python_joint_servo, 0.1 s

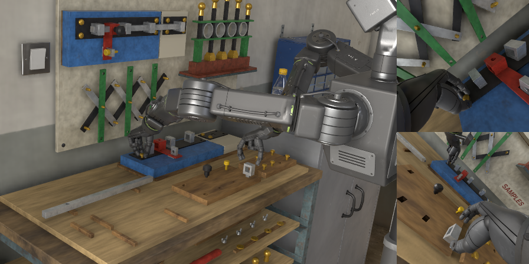R joints 110 15 -125 127 51 -72 124, 421 -18 89, 1 0 -100, 100 0 1, 46, tips 13 10 104, 20 69 105, 5 69 105, -8 34 55, -18 33 50. L joints 92 30 -115 68 70 -36 57, 698 177 70, 5 -9 -99, -100 0 -5, 10, tips 12 -26 105, 20 -48 106, 5 -49 105, -8 -36 47, -19 -35 43. Torso joints 703. Base. Camera -391 1265 636, 60 -74 -30, -76 -64 9
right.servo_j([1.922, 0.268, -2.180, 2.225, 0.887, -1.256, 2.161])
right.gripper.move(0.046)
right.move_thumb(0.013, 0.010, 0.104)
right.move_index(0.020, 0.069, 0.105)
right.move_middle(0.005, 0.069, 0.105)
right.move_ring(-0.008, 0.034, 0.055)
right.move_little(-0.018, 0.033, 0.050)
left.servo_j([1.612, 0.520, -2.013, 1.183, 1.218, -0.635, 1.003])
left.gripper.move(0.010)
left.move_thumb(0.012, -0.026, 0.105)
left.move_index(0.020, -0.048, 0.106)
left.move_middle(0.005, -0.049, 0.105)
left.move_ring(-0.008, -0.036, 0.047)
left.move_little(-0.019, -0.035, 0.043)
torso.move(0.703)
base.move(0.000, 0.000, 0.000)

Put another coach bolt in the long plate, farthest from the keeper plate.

right.servo_j([1.874, 0.256, -2.206, 2.210, 0.832, -1.260, 2.186])
right.gripper.move(0.037)
right.move_thumb(0.013, 0.015, 0.104)
right.move_index(0.020, 0.064, 0.105)
right.move_middle(0.005, 0.064, 0.105)
right.move_little(-0.018, 0.033, 0.049)
left.gripper.move(0.012)
left.move_thumb(0.013, -0.026, 0.105)
left.move_index(0.020, -0.049, 0.106)
left.move_middle(0.005, -0.050, 0.105)
left.move_little(-0.018, -0.035, 0.044)
